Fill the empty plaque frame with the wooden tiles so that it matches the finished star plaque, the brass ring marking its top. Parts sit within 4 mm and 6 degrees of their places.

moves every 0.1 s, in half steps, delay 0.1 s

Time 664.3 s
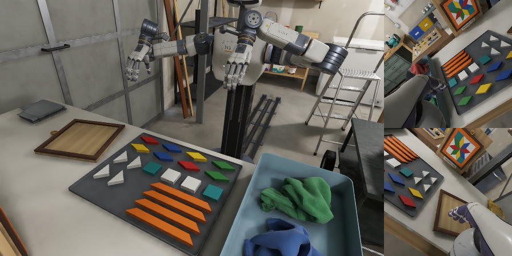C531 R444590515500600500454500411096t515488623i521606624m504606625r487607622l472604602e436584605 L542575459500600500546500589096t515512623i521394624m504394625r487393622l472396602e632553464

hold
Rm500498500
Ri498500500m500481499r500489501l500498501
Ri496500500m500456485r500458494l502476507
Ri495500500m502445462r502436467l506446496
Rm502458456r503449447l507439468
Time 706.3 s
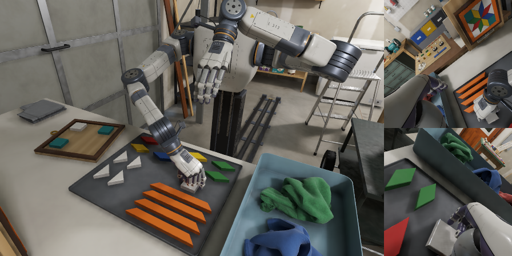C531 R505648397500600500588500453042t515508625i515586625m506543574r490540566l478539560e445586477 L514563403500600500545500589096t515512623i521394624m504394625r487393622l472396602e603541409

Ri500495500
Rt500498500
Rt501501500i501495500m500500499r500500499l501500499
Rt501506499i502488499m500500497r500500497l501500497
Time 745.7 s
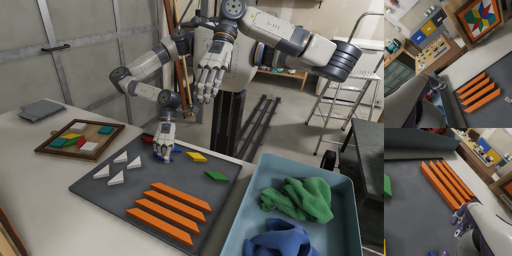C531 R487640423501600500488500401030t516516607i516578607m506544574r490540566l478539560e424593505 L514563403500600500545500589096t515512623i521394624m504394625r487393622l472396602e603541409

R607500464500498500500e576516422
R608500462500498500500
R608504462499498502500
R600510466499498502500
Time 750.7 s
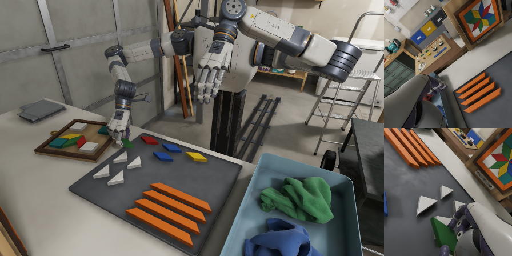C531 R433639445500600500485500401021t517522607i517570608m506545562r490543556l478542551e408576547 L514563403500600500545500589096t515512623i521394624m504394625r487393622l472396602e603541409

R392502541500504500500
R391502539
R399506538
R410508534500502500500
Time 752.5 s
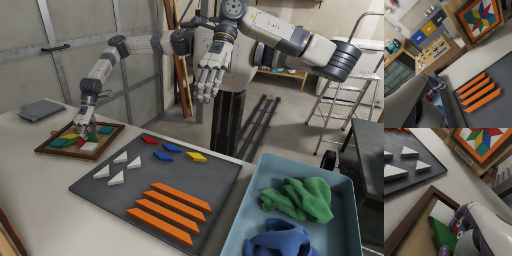C531 R393644461503600499480500402021t517522607i517570608m506545562r490543556l478542551e409568562 L514563403500600500545500589096t515512623i521394624m504394625r487393622l472396602e603541409

R500518500
R498512499
R497504498
R497500498
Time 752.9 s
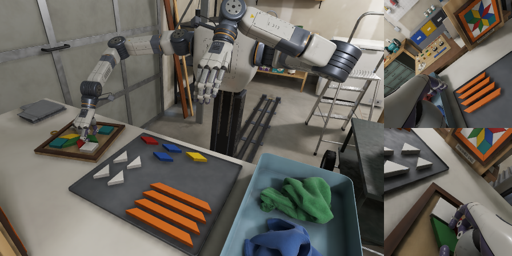C531 R393647461504600500480500402021t517522607i517570608m506545562r490543556l478542551e409569561 L514563403500600500545500589096t515512623i521394624m504394625r487393622l472396602e603541409

hold
R498500499
hold
hold
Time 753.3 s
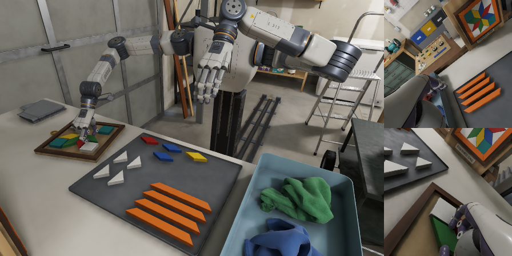C531 R393647461504600500480500402021t517522607i517570608m506545562r490543556l478542551e409569560 L514563403500600500545500589096t515512623i521394624m504394625r487393622l472396602e603541409

hold
Rt500506498i500494498
Rt501500500i500499500
Rt500498500i500502500
Rt499495500i500505500
Rt498493501i499509500m500499503r500499502l500499501
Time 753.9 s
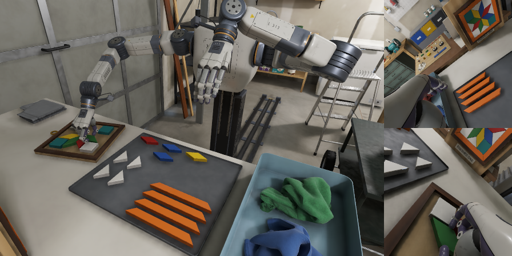C531 R393647461503600499480500402021t518521607i517570608m506545562r490543556l478542551e409569560 L514563403500600500545500589096t515512623i521394624m504394625r487393622l472396602e603541409

Rt499496500i499506499m500499506r500496504l501498505
Rr500499505l500499504
Rm500500506r500499503l501498504
R500496500m500500506r500501504l501499504
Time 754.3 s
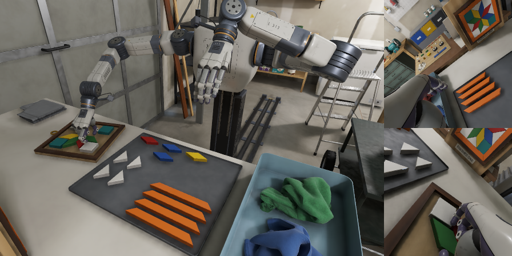C531 R393647461504600499480500402030t516515607i516578607m506544567r490540559l478540554e408569560 L514563403500600500545500589096t515512623i521394624m504394625r487393622l472396602e603541409

R500488500m500500505l501499504
R507480498m500500503r500501503l500501503
R518476496r500500502l500500502
R538478494500498500500m500500501
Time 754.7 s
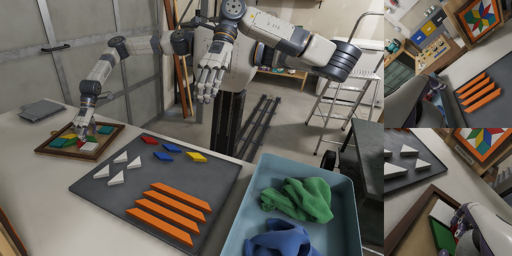C531 R393644461503600499480500402030t516515607i516578607m506544573r490541564l479539558e409569561 L514563403500600500545500589096t515512623i521394624m504394625r487393622l472396602e603541409

R561484489r500499501
R586490483500498500500r500499501
R602496480500498500500
R608498478502496501500
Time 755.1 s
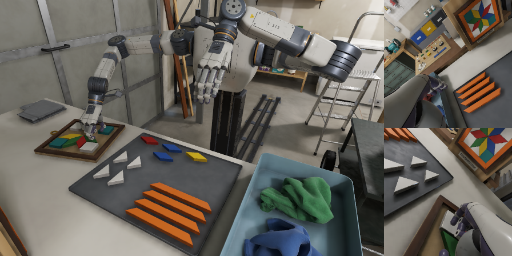C531 R405641458503600499481500402030t516515607i516578607m506544574r490541565l479539560e409568561 L514563403500600500545500589096t515512623i521394624m504394625r487393622l472396602e603541409

R611498478e496516469
R610500479500498500500e498520460
R611500478500496500500e500530454
R611502478e502534446
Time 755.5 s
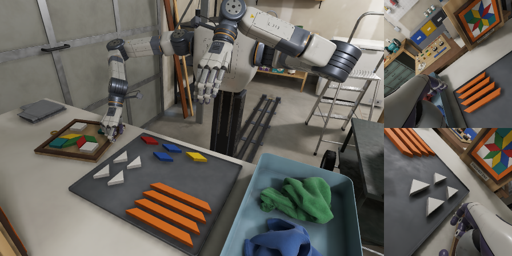C531 R428640454502600500483500402030t516515607i516578607m506544574r490540566l479539560e408572555 L514563403500600500545500589096t515512623i521394624m504394625r487393622l472396602e603541409

R610500479500498500500
R610500479500496500500
R610500479502496501500
R610500479
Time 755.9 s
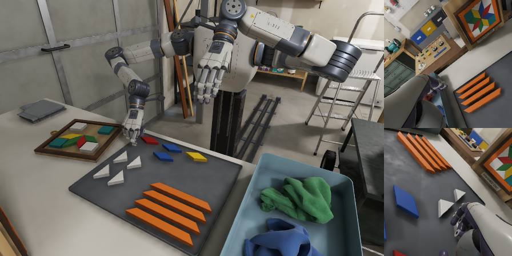C531 R452640449502600500485500401030t516515607i516578607m506544574r490540566l479539560e409580542 L514563403500600500545500589096t515512623i521394624m504394625r487393622l472396602e603541409

R611500478500498503500
R611502478499496502500e537544407
R611502478500496500500e545540406
R611502478e555542406
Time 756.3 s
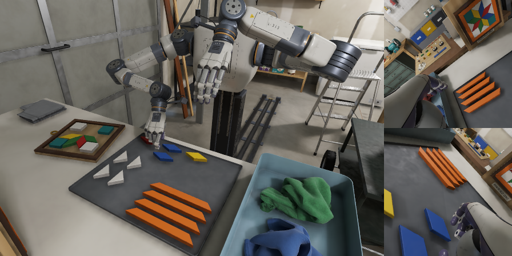C531 R475641444501600500487500401030t516515607i516578607m506544574r490540566l479539560e415591524 L514563403500600500545500589096t515512623i521394624m504394625r487393622l472396602e603541409

R610504479502496501500e564542408
R606508481e568538416
R595514482499498502500e567534430
R574518486499498502500
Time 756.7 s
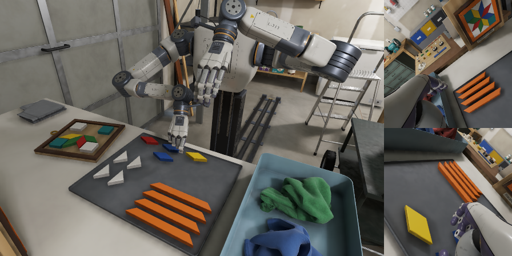C531 R499641439500600500489501401030t516515607i516578607m506544574r490540566l479539560e428599505 L514563403500600500545500589096t515512623i521394624m504394625r487393622l472396602e603541409

R547520491
R526518495
hold
hold
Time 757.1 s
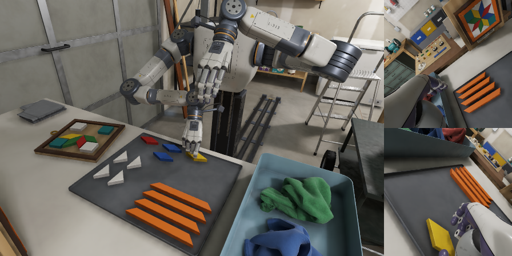C531 R510645437500600500490500400030t516515607i516578607m506544574r490540566l479539560e437604497 L514563403500600500545500589096t515512623i521394624m504394625r487393622l472396602e603541409

hold
R500510500
R502520501
R500524500
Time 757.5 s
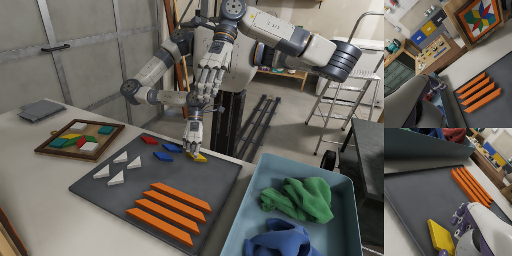C531 R510646437500600500490500400030t516515607i516578607m506544574r490540566l479539560e437605498 L514563403500600500545500589096t515512623i521394624m504394625r487393622l472396602e603541409

R500518500
R500510500
hold
hold
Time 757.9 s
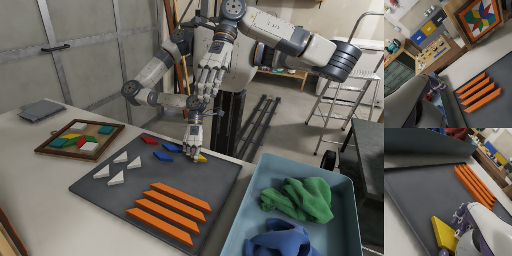C531 R510650437500600500490500400030t516515607i516578607m506544574r490540566l479539560e438606499 L514563403500600500545500589096t515512623i521394624m504394625r487393622l472396602e603541409

hold
Rt501511499i501488500
hold
Rt501511499i501489500
Rt500503499i500499499
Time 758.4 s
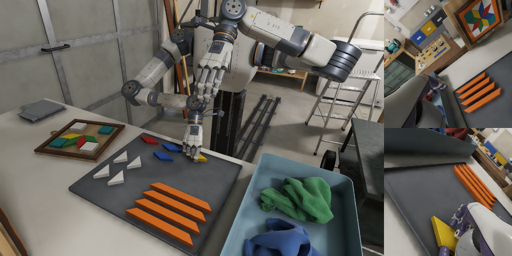C531 R510650437500600500490500400021t517522607i517570608m506544574r490540566l479539560e438606499 L514563403500600500545500589096t515512623i521394624m504394625r487393622l472396602e603541409

Rt500501499i501497498m500500498r500500499l500501498
Rt500502498i501496497m500500497r500500497l501500497
R500496500t500505498i501493498m500500497l501500497
R500488500t500506498i501492498m500500497r500500497l501500497
